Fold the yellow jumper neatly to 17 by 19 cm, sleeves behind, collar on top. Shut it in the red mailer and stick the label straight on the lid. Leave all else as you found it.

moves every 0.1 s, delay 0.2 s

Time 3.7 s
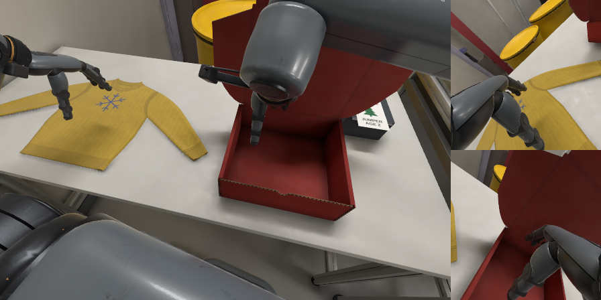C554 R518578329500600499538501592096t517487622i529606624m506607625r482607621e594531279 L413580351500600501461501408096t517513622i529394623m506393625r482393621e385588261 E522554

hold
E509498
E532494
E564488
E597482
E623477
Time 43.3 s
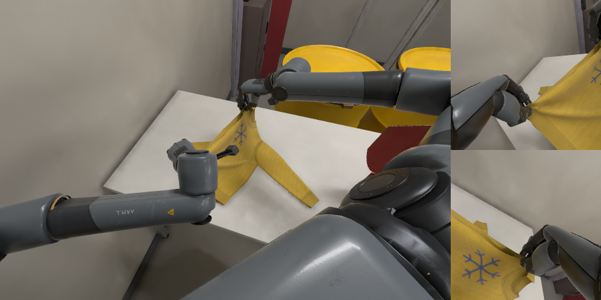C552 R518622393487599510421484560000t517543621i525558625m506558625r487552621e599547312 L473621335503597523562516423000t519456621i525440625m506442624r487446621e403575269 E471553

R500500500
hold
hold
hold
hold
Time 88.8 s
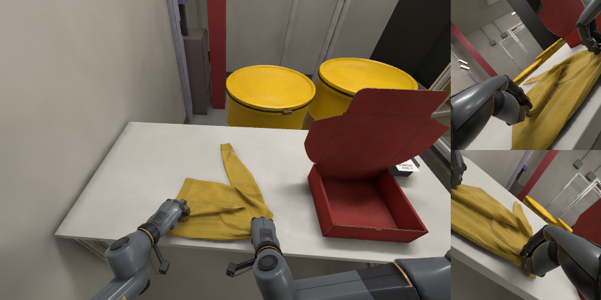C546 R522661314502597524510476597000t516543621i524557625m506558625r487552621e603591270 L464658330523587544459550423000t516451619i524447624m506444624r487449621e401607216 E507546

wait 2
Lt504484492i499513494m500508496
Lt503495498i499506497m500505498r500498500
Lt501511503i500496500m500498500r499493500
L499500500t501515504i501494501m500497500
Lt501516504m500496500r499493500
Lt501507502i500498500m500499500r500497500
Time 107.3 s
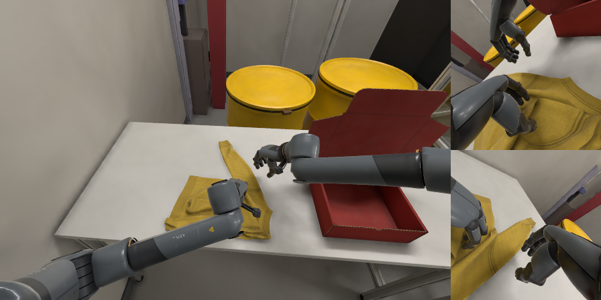C546 R535647368500600500444500583036t517520624i526573625m506573625r485573621e601554290 L509658342500600499468499405041t516482624i526425624m506424624r485424621e421616276 E507546

L500504500501499500500
L500502500
hold
hold
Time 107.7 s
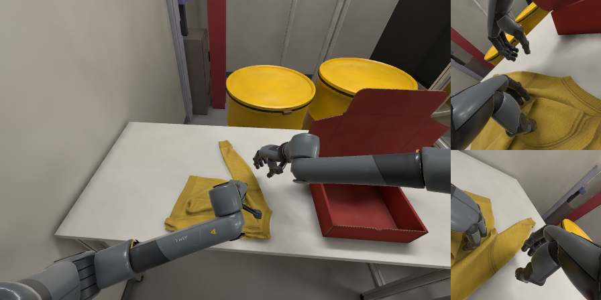C546 R535647368500600500444500583036t517520624i526573625m506573625r485573621e601554290 L509660342500600500469500405041t516482624i526425624m506424624r485424621e422616275 E507546

Lt500499500r500503500
Lt501494499i500502500m500501500
Lt500498500r500502500
Lt500496500
Lt500492499i500504500m500502500
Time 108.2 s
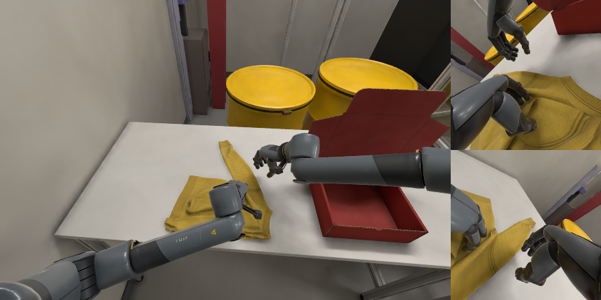C546 R535647368500600500444500583036t517520624i526573625m506573625r485573621e601554290 L509660342500600500469500405037t517479623i526426624m506425624r485427621e422616275 E507546

Lt500499500i500501500m500500501
Lt500496499i500503500m500502500r500503500
Lt500503501i500501500m500503500
Lt500498500m500501500r500505500
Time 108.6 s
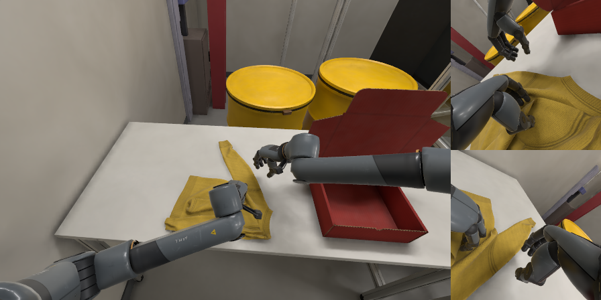C546 R535647368500600500444500583036t517520624i526573625m506573625r485573621e601554290 L509660342500600500469500405032t517475623i526428624m506426625r485427621e422616275 E507546

Lt500501501i500501500m500502500r500502500
Li500500501m500500501r500502500
Lt500494499i500503500m500502500
Lt500499500i500501500m500502500
Lt500497499i500503499
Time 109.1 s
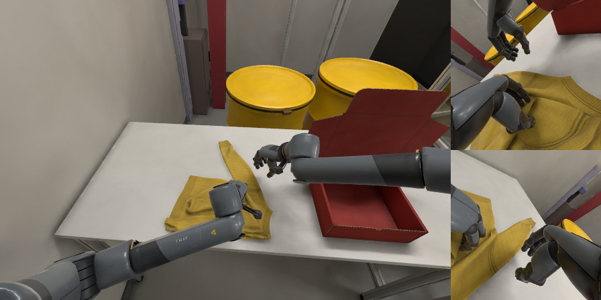C546 R535647368500600500444500583036t517520624i526573625m506573625r485573621e601554290 L509660342500600500469500405030t517476624i526430625m506428625r485431621e422616275 E507546

Lt501495499i500504499m500503499r500503500
Lt500499500i500503500m500505500
Lt500498500i500501500m500501500r500504500
Lt500502501i500499501m500501500r500501500
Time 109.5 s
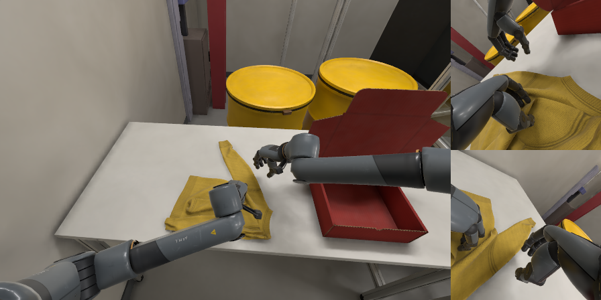C546 R535647368500600500444500583036t517520624i526573625m506573625r485573621e601554290 L509660342500600500469500405022t517470623i525434624m506431624r486433621e422616275 E507546

Lt500499500i500501500m500501500r500503500
Lt500494498i500504499m500503499r500503500
Lt500500501i500502500m500502500r500502500
Lt500501500m500499500r500502500
Lt500497500i500502500m500501500r500502500
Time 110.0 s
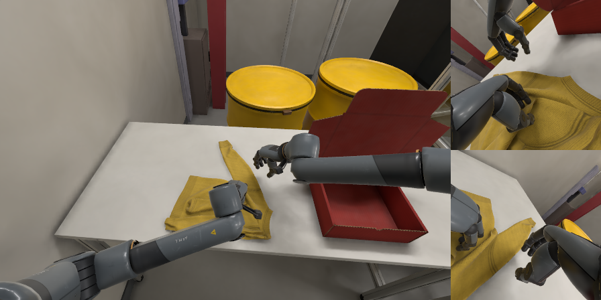C546 R535647368500600500444500583036t517520624i526573625m506573625r485573621e601554290 L509660342500600500469500405016t517468622i525436624m506434624r486437621e422616275 E507546

Lt501488497i499507498m500504499r500503500
Lt501486496i499508498
Lt501489497m500504499r500502500
Li500504499m500503499r500502500
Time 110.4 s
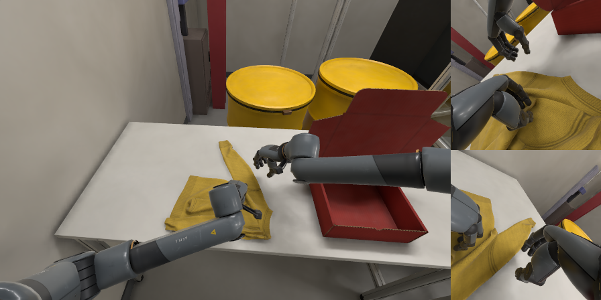C546 R535647368500600500444500583036t517520624i526573625m506573625r485573621e601554290 L509660342500600500469500405004t518460621i525441623m506437624r486440621e422616275 E507546

Lt501496499
Lt501495499i500504499m500502500r500502500
Li500505499m500502500r500502500
Lt501495498
Lt501494498i500506498m500502500r500502500
Lm500502500
hold
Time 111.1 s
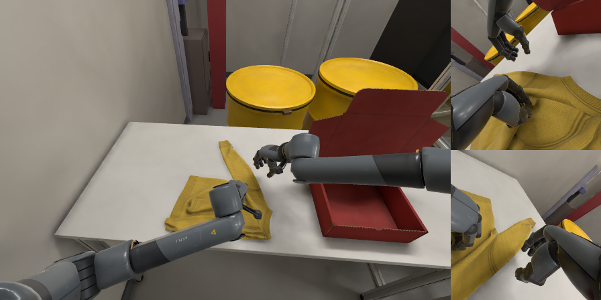C546 R535647368500600500444500583036t517520624i526573625m506573625r485573621e601554290 L509660342500600500469500405000t517457621i525442624m506443623r487444621e422616275 E507546

Lt501493498i499507498r500501500
Lm500501500
Lr500501500
Lm500502500r500501500
Lt501492497
L500499500i499508497r500501500
L500496500r500501500e498497504
L500492499500501500500
L500490498500502500500i499508498
L500488497500503500500
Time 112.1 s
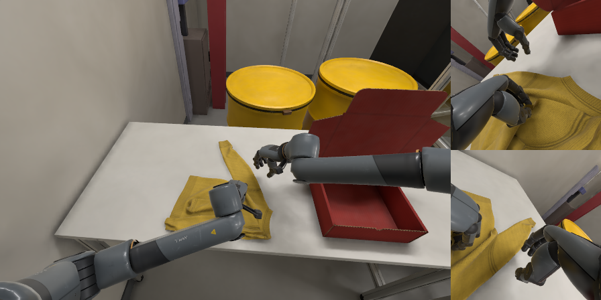C546 R535647368500600500444500583036t517520624i526573625m506573625r485573621e601554290 L509659342500600500469500405000t517457621i524442624m506444623r487446621e421616276 E507546

L500486495499503500500m500502499
L499485494499503500500t502491497i499508497r500501500
L499485493500504500500
L499485491500505500500
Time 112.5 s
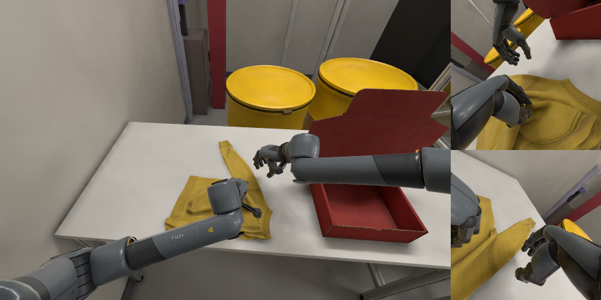C546 R535647368500600500444500583036t517520624i526573625m506573625r485573621e601554290 L509653340500600499465499406000t517458621i524443624m506444623r487446621e420615277 E507546

L499485489500506500500
L499486488500507500500
L498487486500507500500i499509497m500502499
L498488486500506500500
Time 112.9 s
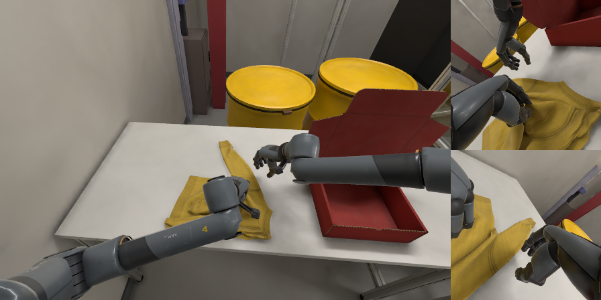C546 R535647368500600500444500583036t517520624i526573625m506573625r485573621e601554290 L509647336500600500458500409000t517457621i524442624m506444623r487447621e416614276 E507546

L499490487500505500500
L499493489499504500500
L500496493
hold
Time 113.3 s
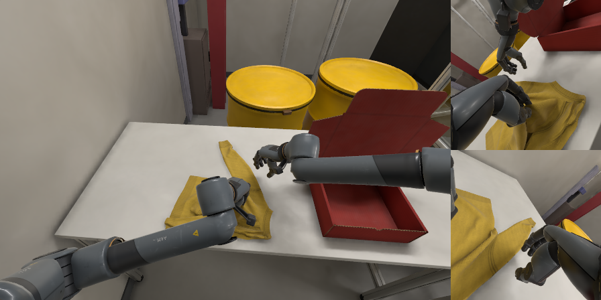C546 R535647368500600500444500583036t517520624i526573625m506573625r485573621e601554290 L508642330500600500450500413000t517458621i524442625m506444623r487447621e413613275 E507546

hold
hold
hold
hold
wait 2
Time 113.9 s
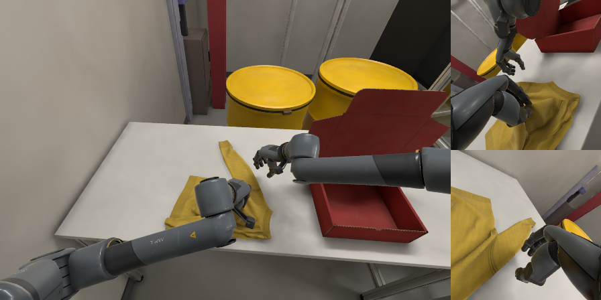C546 R535647368500600500444500583036t517520624i526573625m506573625r485573621e601554290 L508642329500600499450499414000t516458621i524443624m506444623r487447621e413613275 E507546

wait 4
R497503499 L500497498500501500500
R494506498500501500500 L500494495499502501500
R492509497500503500500 L500493494499503502500
R491510496500503500500 L501492493498503501500
R490510496500503500500 L500492493498504501500
R490511496500504500500 L500491493498504502500
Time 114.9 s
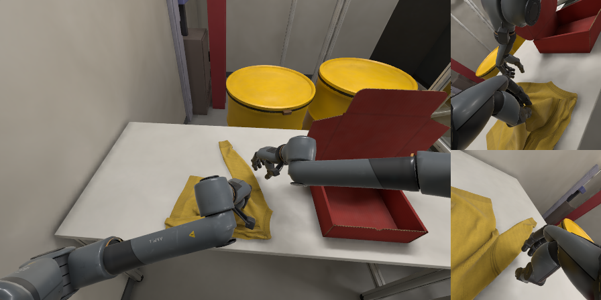C546 R532650367500600500446500584036t517520624i526573625m506573625r485573621e600559290 L508639327498600498447498415000t516458622i524443624m506444623r487447621e413612276 E507546

R490511496500504500500 L500491492497504502500
R491511496500504500500 L501491492497504502500
R491510496500504500500 L501492492497504502500e500496508
R493510497500504500500 L501493493497504502500
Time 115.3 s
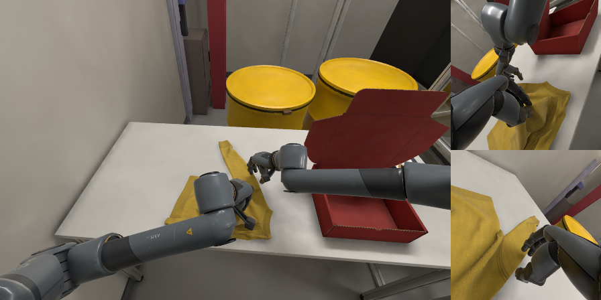C546 R528654365500600500450500587036t517520624i526573625m506573625r485573621e598565290 L508636324496600495442493419000t516458622i524443624m506444623r487447621e414611278 E507546

R493509498501504500500 L500493493497504502500
R495508498501504500500 L500494493498504502500
R497507499500503500500 L500495494498504502500
R498506499500502500500 L500496494498504502500
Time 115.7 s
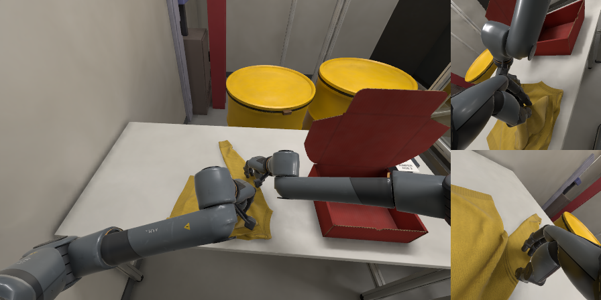C546 R524658364500600500456500590036t517520624i526573625m506573625r485573621e597571289 L508632320493599491438488423000t516458622i524443624m506444623r487447621e414610281 E507546

R499505500 L500497495498503501500
R500505500 L500497496498503501500
R499504500 L500498496498503501500
R499503499 L500498497499502501500
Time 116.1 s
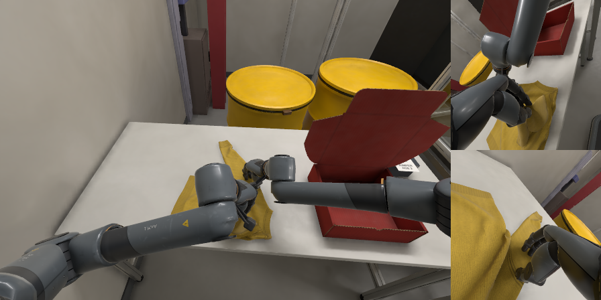C546 R524661364500600500458500591036t517520624i526573625m506573625r485573621e596573289 L508631318490599489434485426000t516458622i524443624m506444623r487447621e414609282 E507546

L500499497499501501500
R500501500 L500499498499501501500
hold
hold
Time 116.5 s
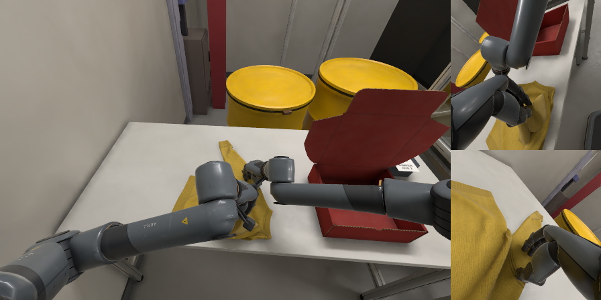C546 R524662364500600500458500591036t517520624i526573625m506573625r485573621e596574289 L508630317488598487432482428000t516458622i524443624m506444623r487447621e415609283 E507546

L500500500
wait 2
R500501500
R500502500
R500503500
R500503500
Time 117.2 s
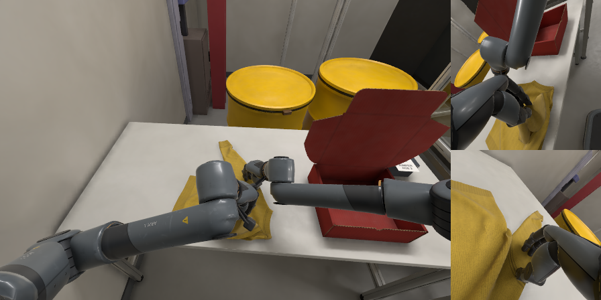C546 R524663364500600500458500591036t517520624i526573625m506573625r485573621e595574289 L508630317487598487432482429000t516458622i524443624m506444623r487447621e415609283 E507546

R500503499
R500503499
R500503500
R500504500
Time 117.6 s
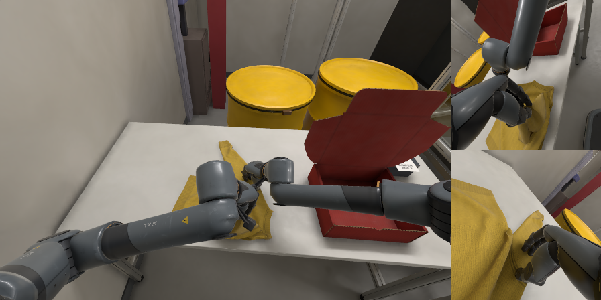C546 R524664364500600500458500591036t517520624i526573625m506573625r485573621e595575289 L508630317488598487432482429000t516458622i524443624m506444623r487447621e415609283 E507546

R500500500
Rm500501500
hold
hold
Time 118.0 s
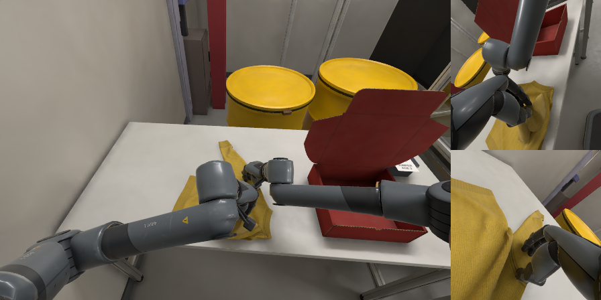C546 R523664364500600500458500591036t517520624i526573625m506573625r485573621e595575289 L508630317488598487432482429000t516458622i524443624m506444623r487447621e415609283 E507546

hold
hold
hold
R500500502 L500500499
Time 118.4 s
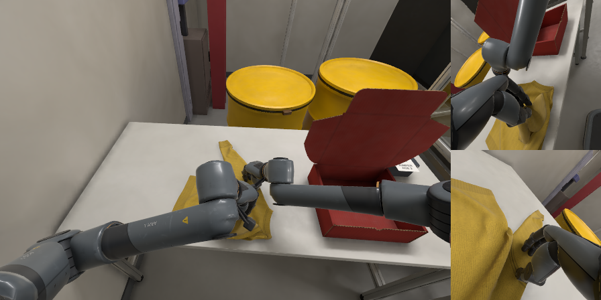C546 R524664364500600500458500591036t517520624i526573625m506573624r485573621e595575289 L508630317488598487432482429000t516458622i524443624m506444623r487447621e415609283 E507546

R500500504 L500499498499500501500
R500500506 L500499497499501501500
R500501507 L500499497499501501500
R500501508 L499499495499501501500
R499500509 L500498495499501501500
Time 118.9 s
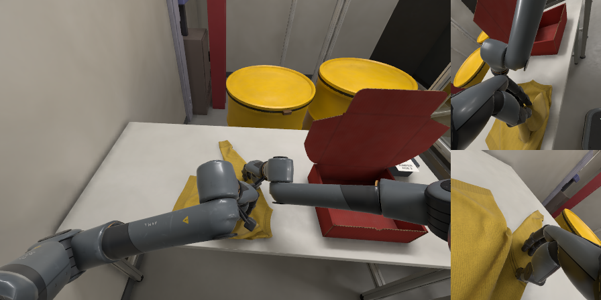C546 R523664366500600500458500591036t517520624i526573625m506573624r485573621e594575290 L508630316487598487432481429000t516458622i524443624m506444623r487447621e415609284 E507546

R500500510t501500500 L500499495498501502500
R500500511 L500499495498501502500
R500501511 L500499495498501502500
R499500511 L500498494498502501500
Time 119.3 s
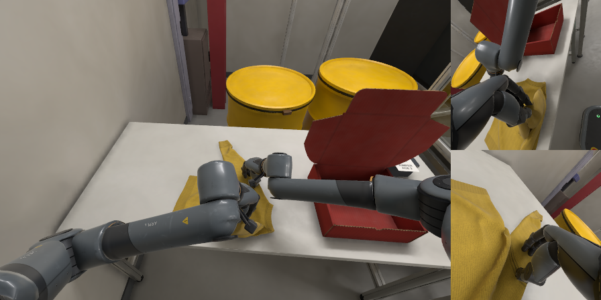C546 R524664370500600500458500591036t517520624i526573625m506573624r485573621e591574292 L508630314484597485431478431000t516458622i524443624m506444623r487447621e416609284 E507546

R500500512 L500498494498502501500
R499501512t500501500i500501500 L499498495498501502500
R499501511 L500498495
R501500510t499501500 L500499494499501502500
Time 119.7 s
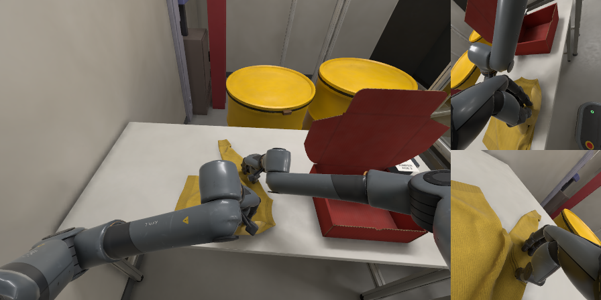C546 R523664375500600500458500591036t517520624i526573625m506573624r485573621e588574295 L508629311482597482430475433000t516458622i524443624m506444623r487447621e417609285 E507546

R500501510 L500499495498501502500
R500501510 L500499496498501501500
R500501509 L500499496499501501500
R500501508 L499499496499501501500
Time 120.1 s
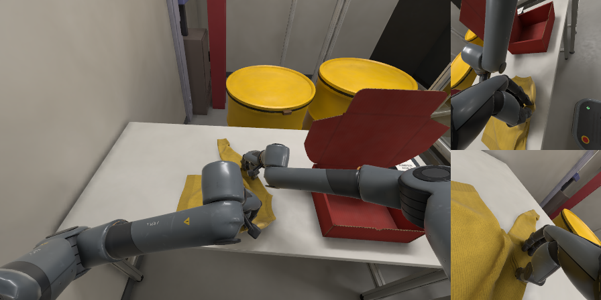C546 R523664379500600500458500591036t517520624i526573625m506573624r485573621e584573297 L507628309479596480430471434000t516458622i524443624m506444623r487447621e418609286 E507546

R500501506 L500499497499501501500
R500501505 L500499498
hold
Rm500500501
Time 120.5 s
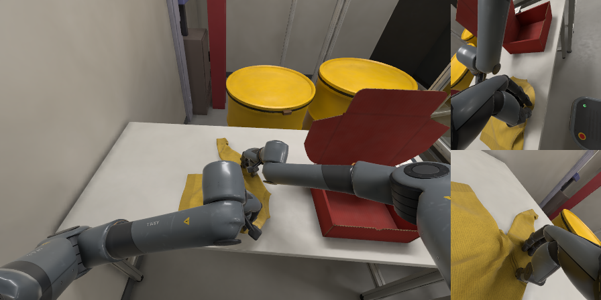C546 R523664382500600500458500591036t517520624i526573625m506573624r485573621e582573298 L507628307477595480430469436000t516458622i524443624m506444623r487447621e419609286 E507546

R500501501 L500500500
hold
hold
Rm500501500
hold
Rt501501500
Rm500501500
hold
hold
hold
hold
hold
Rm500501500
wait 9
L500501500
L500506500
L500511500
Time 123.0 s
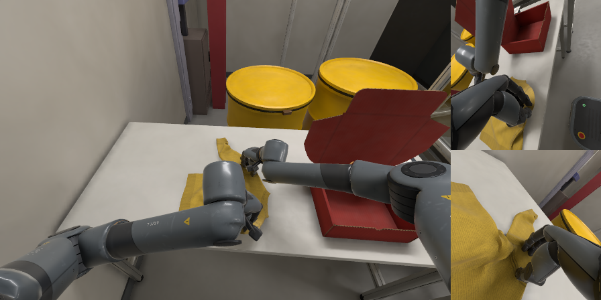C546 R523664383500600500458500591036t517520624i526573625m506573624r485573621e582573298 L507628307477595479430469436000t516458622i524443624m506444623r487447621e419609286 E507546

L500514501501499499500
L500516502
R500500500 L500516502501499498500
Rt500501499 L500514502501498498500
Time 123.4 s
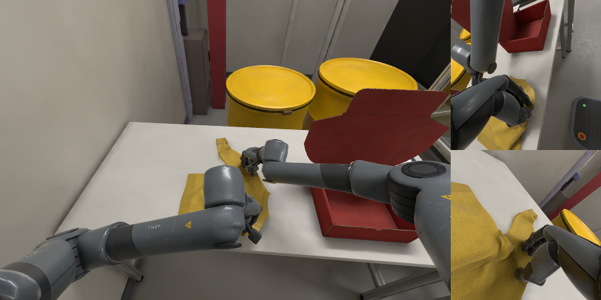C546 R523664383500600500458500591036t517520624i526573625m506573624r485573621e582573298 L507633307478595480430470435000t516458622i524443624m506444623r487447621e417610283 E507546

R500499499 L500511503501498499500
R500497499 L500508504501499499500
R501493498 L500504505502498498500
R503488497t500499501e507489501 L500501507
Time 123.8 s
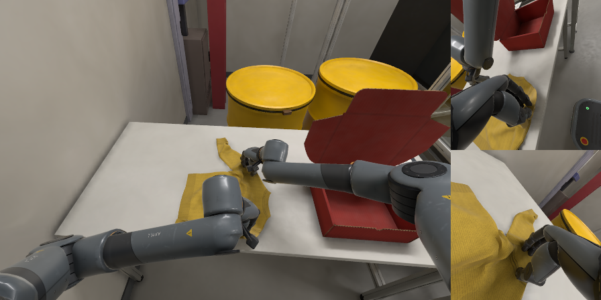C546 R523664382500600500458500591036t517521623i526573625m506574625r485573621e583573297 L507638308480596481431472433000t516458622i524443624m506444623r487447621e415611281 E507546

R505484496m500499500 L500498510501497499500
R506481495 L501497514502497499500
R508480495 L501496517502497499500
R508481494 L501495520501497499500
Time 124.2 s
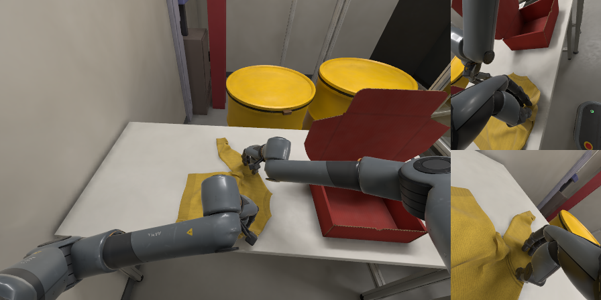C546 R525658381500600500458500591036t517520624i526574625m506574625r485573621e587568297 L508638312483597482433475430000t516458622i524443624m506444623r487447621e415610281 E507546

R508485494 L500496521501497498500
R507487495 L500498520502497498500
R507489495500499500500 L500499519502496499500
R508491494500498500500 L501500518501496500500
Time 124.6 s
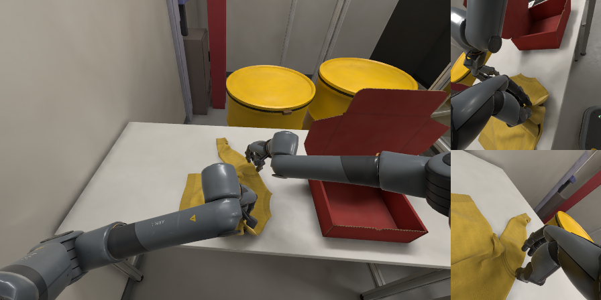C546 R528651379500600500458500591036t517520624i526574625m506573625r485573621e592563295 L508637321486598483435478427000t516458622i524443624m506444623r487447621e416609284 E507546

R508492493499498500500 L501502519501496500500
R508492494499498500500 L502504518501496499500
R509492495500498500500 L501506518501496499500
R508493494 L501506517501496499500
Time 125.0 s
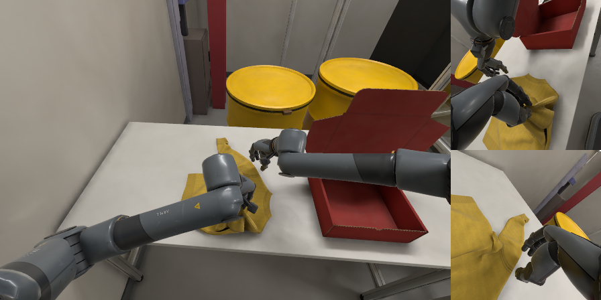C546 R531647376500600500456500590036t517520624i526574625m506573625r485573621e596559293 L508637329487598484440480423000t516458622i524443624m506444623r487447621e418609286 E507546

R509494494500499500500 L501507517501496500500
R509494494500498500500 L501508517501497500500
R509496494 L501509516501497499500
R509497494500499500500e505491497 L501508515501497499500
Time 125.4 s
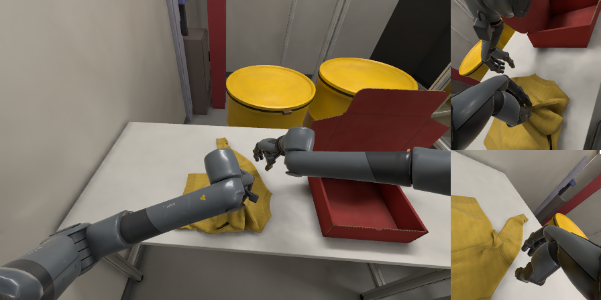C546 R535644374500600500454500589036t517520624i526574625m506573625r485573621e600556290 L509640336489598484444481419000t516458622i524443624m506444623r487447621e421609287 E507546

R507497494e505490496 L501508514501497500500
R507497495500499500500e505494496 L501509514501497500500
R507499495499498500500e504497497 L501509512501497499500
R507499496 L500508511
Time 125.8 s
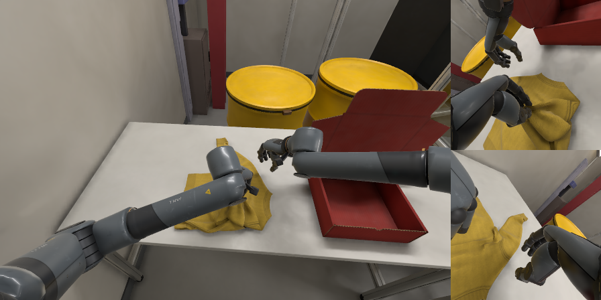C546 R539642371500600501453499588036t517520624i526574625m506573625r485573621e603553288 L509644343490598485448482417000t516458622i524443624m506444623r487447621e423609289 E507546

L500504506500499500500
L500502502
hold
hold
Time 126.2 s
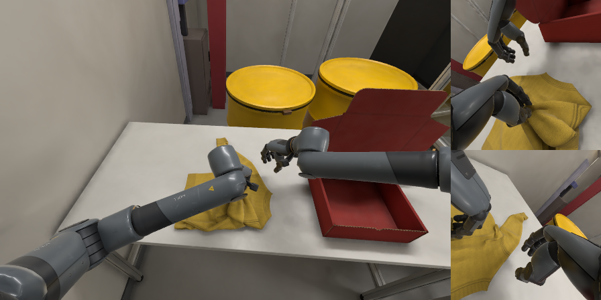C546 R541642370500600500451500587036t517520624i526574625m506573625r485573621e604553287 L510647347491598485450482415000t516458622i524443624m506444623r487447621e424609289 E507546

hold
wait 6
R502500499 L501501504
R503500499 L503503508499500501500
R504500499500501500500 L504505511498500501500
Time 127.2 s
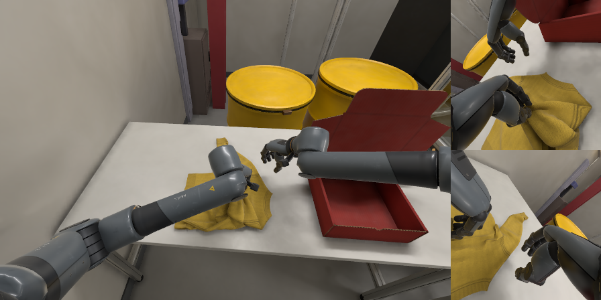C546 R541642370500600500451500587036t517520624i526574625m506573625r485573621e604552287 L510647347491598485450482415000t516458622i524443624m506444623r487447621e424609289 E507546

R504500499 L504506513498500501500
R505499498500501500500 L504506513498500501500
R504499498 L505506513498500501500
R504500498500501500500 L504508512498499501500
